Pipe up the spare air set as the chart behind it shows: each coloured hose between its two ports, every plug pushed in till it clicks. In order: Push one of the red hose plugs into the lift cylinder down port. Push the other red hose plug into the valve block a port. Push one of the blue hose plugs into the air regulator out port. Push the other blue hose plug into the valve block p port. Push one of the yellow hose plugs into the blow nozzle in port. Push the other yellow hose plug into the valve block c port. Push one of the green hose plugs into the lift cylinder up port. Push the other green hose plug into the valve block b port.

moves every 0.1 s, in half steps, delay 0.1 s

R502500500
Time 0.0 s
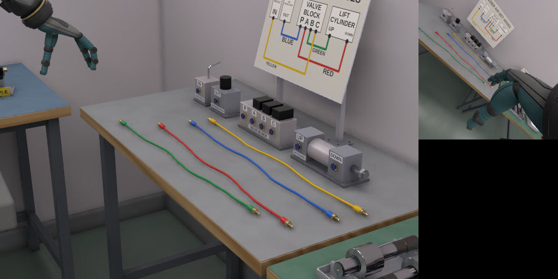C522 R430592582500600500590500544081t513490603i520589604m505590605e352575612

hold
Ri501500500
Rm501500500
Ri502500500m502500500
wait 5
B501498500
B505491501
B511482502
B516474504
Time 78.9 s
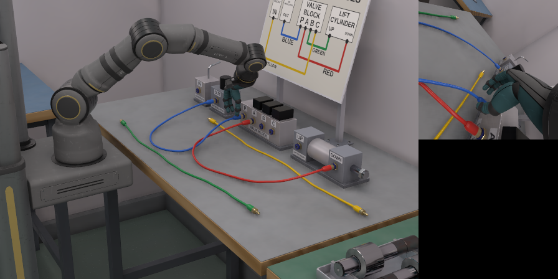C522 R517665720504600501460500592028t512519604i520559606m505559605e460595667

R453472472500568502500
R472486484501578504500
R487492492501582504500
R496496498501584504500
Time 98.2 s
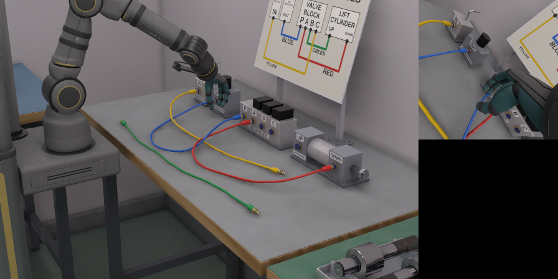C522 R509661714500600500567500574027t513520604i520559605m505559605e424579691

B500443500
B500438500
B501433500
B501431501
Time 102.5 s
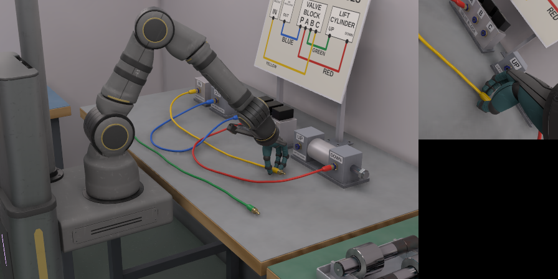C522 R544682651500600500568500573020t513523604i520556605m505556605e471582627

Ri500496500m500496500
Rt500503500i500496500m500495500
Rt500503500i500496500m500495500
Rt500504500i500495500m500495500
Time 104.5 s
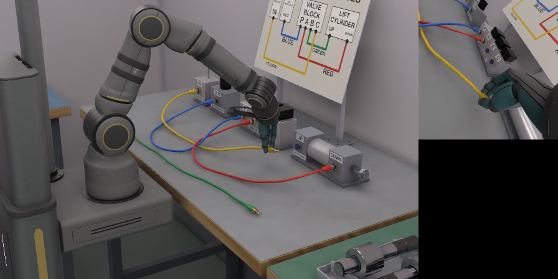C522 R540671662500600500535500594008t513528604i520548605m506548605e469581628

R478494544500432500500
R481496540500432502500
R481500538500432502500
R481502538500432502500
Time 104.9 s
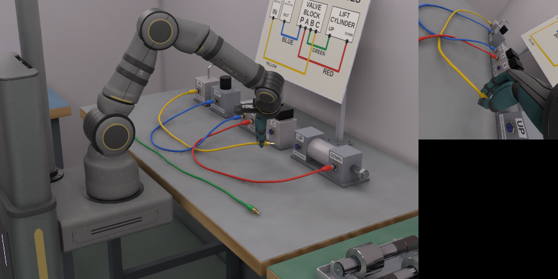C522 R536670670500600499494501600008t513528604i520548605m506548605e475585631

R483502542502434500500
R486502547502438500500
R491502557502444500500
R496504560500456502500
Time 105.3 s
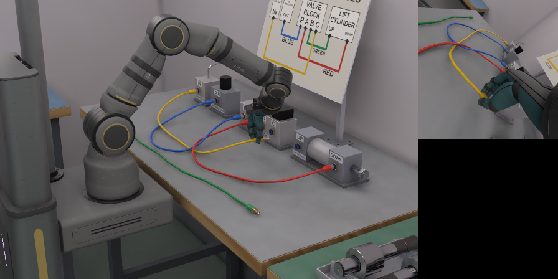C522 R534670676500600500463500593008t513528604i520548605m506548605e479588634

R502506563500470502500t501519493i498491496m499490495e523534539
R504504549t501521492i498489496m499489495e516526532
R504502531t502524490i498489495m498488494e507516521
R502500514e503506508
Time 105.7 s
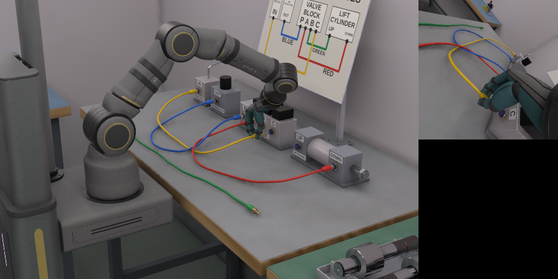C522 R534671686499600499445500584008t513528604i520548605m506548605e484594640

Ri498488495e500502502
hold
R500500500500500498500
hold
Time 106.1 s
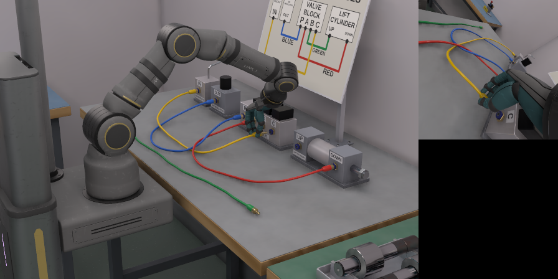C522 R534671687499600500445500583007t513528604i520548605m503547605e484595640

hold
hold
hold
R504500501500496500500
R508502503500492500500
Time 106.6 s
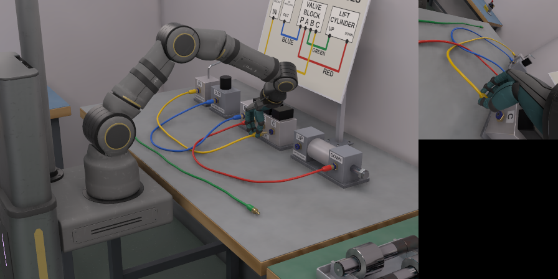C522 R534671687500600500445500583007t513528604i520548605m503547605e484594640

R511502505500490500500
R513502506502490500500
R513502506
R513500506
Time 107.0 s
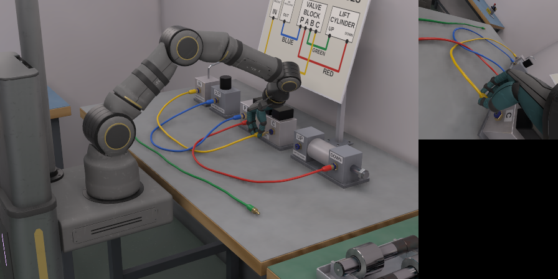C522 R536672688500600500440500580007t513528604i520548605m503547605e486597641

R513500508500498500500
R513500508
R513500508
R513500506
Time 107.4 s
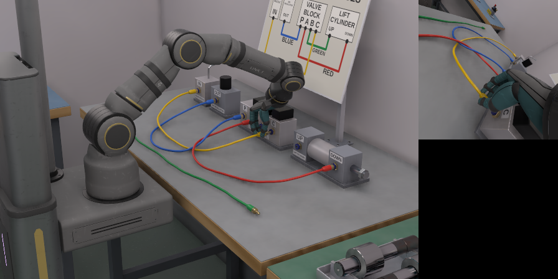C522 R537672689500600500440500580007t513528604i520548605m503547605e487599642

hold
R500500498
hold
hold
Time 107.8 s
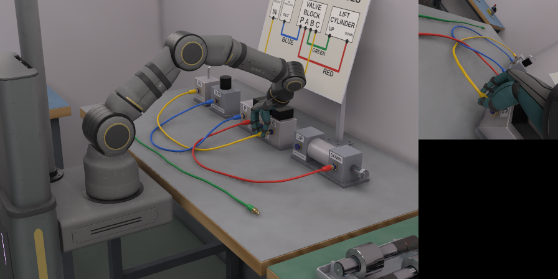C522 R538672690500600500440500580007t514528604i520548605m503547605e488600642

R500498498
hold
hold
R506498499t502528487i497486494m501486493
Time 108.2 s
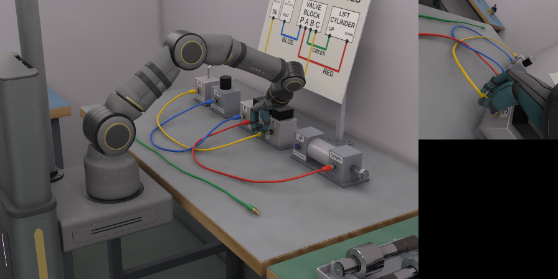C522 R538672690500600500440500580007t514528604i520548605m503547605e488599642

R510498499t504536480i496481491m501482489
R514498502t504537478i495480490m500481488
R518500502500500500500m500480488
R522500505t504537478i496479490
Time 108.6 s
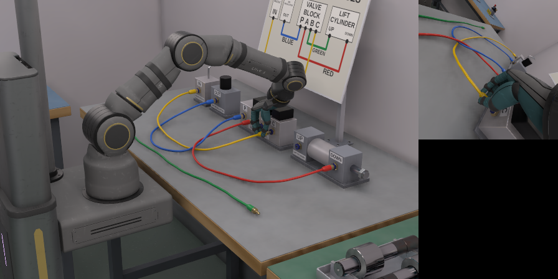C522 R539672690500600500439500580006t514529604i521548605m506548605e489600642

R522500503
R522500503
R524500503
R523502507t503537478i494477489m498478487
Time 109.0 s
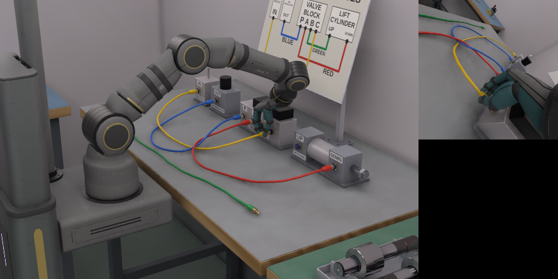C522 R540672690499600500439500579006t516531604i521550606m506549606e490602643

R521502509
R519502510
R513500510
R507500507m498476486
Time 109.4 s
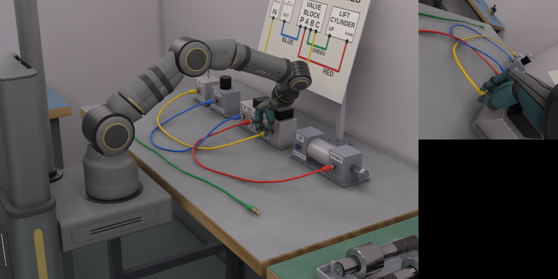C522 R541672691499600500439500579006t517531604i523550606m506549607e491604643

R500500502
R494500499
R490500497
hold
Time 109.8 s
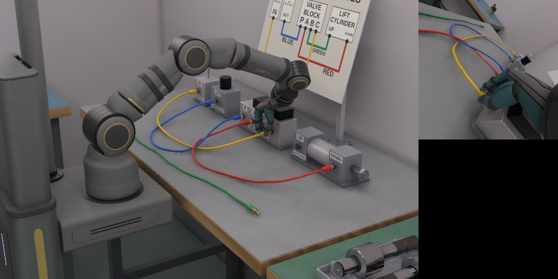C522 R540672691500600500439500580006t516530604i522549606m505548607e490602643

R494500497
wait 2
R496500498
hold
R500498498500500500500
hold
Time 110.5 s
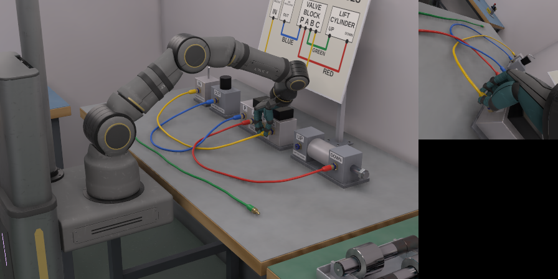C522 R540672691500600500440500580006t515530604i522548606m505548606e489601643

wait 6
Ri493479490
Rt503534481i494481491m499481488
Rt500516493i497492496m500493494
Rt498496499i498506499m500507498
Rt498489500i500511499m501511499
Rt498488500i500511499m500511499
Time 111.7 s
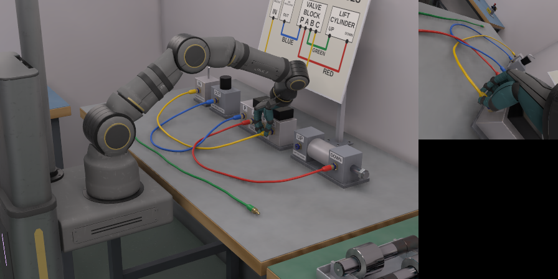C522 R540672690500600500440500580008t514529604i521550606m505550605e489602643

Ri499507500
Rt499497500i499502500m500502500
hold
R496486498t500501501m500499501
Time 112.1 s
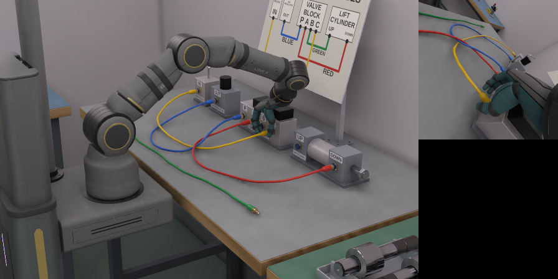C522 R540671690500600500440500580029t512518604i520560605m505560604e489601643

R489468495
R472452484500510500500
R449444469500526502500
R437450444500546502500
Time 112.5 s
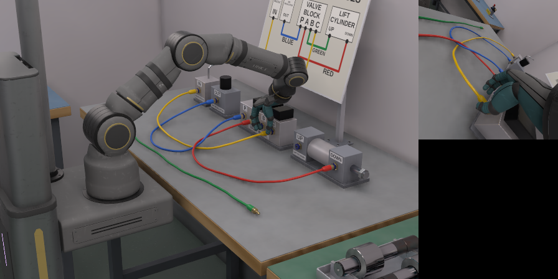C522 R538667689500600500442500581028t512519605i520560605m505560605e485596640

R436462413500562502500
R450476383500572500500
R470488357500578500500
R484496339500580502500
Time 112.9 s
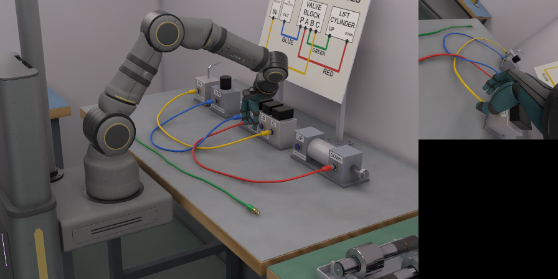C522 R529661676501600500470500596028t512519605i520560605m505559605e469582630

R493498332500580502500
R498500328500578502500
R498500328500578502500
R499500329500578502500
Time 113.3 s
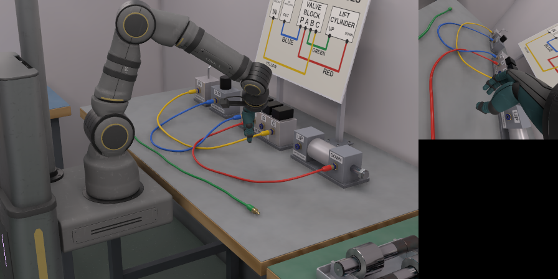C522 R528661650500600501513499599028t512519605i520559605m505559605e457577620

R499500329500578500500
R499502329500578500500
R499506329498578500500
R498514339498576502500
